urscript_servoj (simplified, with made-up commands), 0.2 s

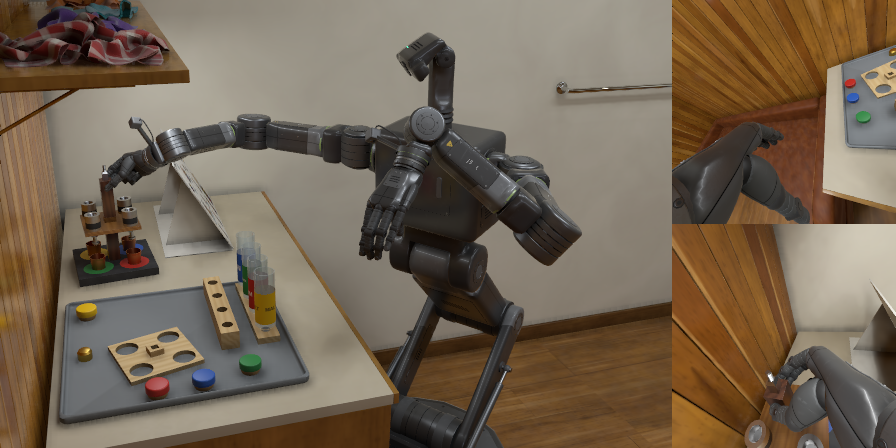R joints 93 83 -84 88 32 -85 145, 469 -714 1055, 66 -40 -64, -54 -84 -2, 28, tips 14 22 124, 24 65 126, 7 65 125, -10 43 56, -22 42 51. L joints 93 34 -52 105 63 -110 56, 499 148 1135, -1 0 -100, -100 0 1, 96, tips 15 12 123, 21 -106 124, 4 -106 125, -13 -107 122, -28 -104 102. Torso joints 264. Base. Camera 1539 786 1665, -75 -54 -38, -59 81 1
right: servoj([1.6179, 1.4532, -1.4607, 1.5382, 0.5582, -1.4879, 2.5350])
right: rq_move(180)
right: set_thumb([0.014, 0.022, 0.124])
right: set_index([0.024, 0.065, 0.126])
right: set_middle([0.007, 0.065, 0.125])
right: set_ring([-0.010, 0.043, 0.056])
right: set_little([-0.022, 0.042, 0.051])
left: servoj([1.6206, 0.5932, -0.9137, 1.8334, 1.0932, -1.9158, 0.9769])
left: rq_move(0)
left: set_thumb([0.015, 0.012, 0.123])
left: set_index([0.021, -0.106, 0.124])
left: set_middle([0.004, -0.106, 0.125])
left: set_ring([-0.013, -0.107, 0.122])
left: set_little([-0.028, -0.104, 0.102])
set_torso([0.264])
set_base([0.000, 0.000, 0.0000])

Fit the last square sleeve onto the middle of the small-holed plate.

right: servoj([1.6198, 1.4526, -1.4584, 1.5366, 0.5590, -1.4890, 2.5316])
right: rq_move(169)
right: set_thumb([0.014, 0.020, 0.124])
right: set_index([0.024, 0.068, 0.126])
right: set_middle([0.007, 0.069, 0.125])
right: set_ring([-0.010, 0.043, 0.055])
right: set_little([-0.021, 0.041, 0.052])
set_base([0.000, 0.000, -0.0002])
